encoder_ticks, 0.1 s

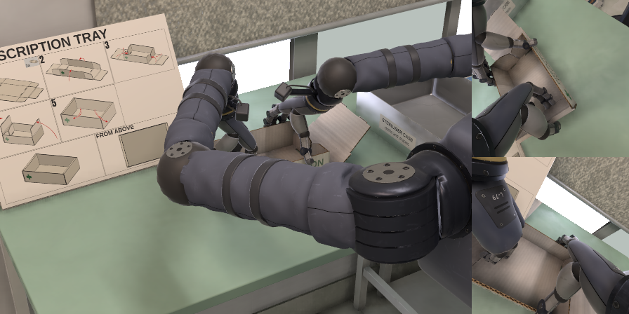R joints 81 21 -91 92 47 -73 86, 604 -8 50, 0 14 -99, 99 -10 -2, 96, tips 16 -37 106, 21 126 110, 4 128 110, -12 125 110, -29 120 90. L joints 76 24 -76 68 83 -87 -54, 599 146 36, 5 45 -89, 9 89 45, 35, tips 15 -20 124, 24 -70 125, 6 -70 125, -10 -40 66, -21 -39 60. Torso joints 676. Base. Camera -473 782 882, 72 -44 -54, -53 -85 -1
2968,2290,1014,3093,2578,1222,3027,96,16,-37,106,21,126,110,4,128,110,-12,125,110,-29,120,90,2913,2321,1187,2820,2992,1060,1429,35,15,-20,124,24,-70,125,6,-70,125,-10,-40,66,-21,-39,60,676,0,0,2048

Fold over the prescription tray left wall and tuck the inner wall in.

2963,2289,1007,3092,2561,1227,3035,96,15,-33,109,20,125,110,4,128,110,-12,124,110,-29,120,89,2911,2320,1188,2811,2993,1061,1422,0,19,-60,109,22,-51,120,5,-53,118,-10,-40,63,-21,-39,57,675,0,0,2048
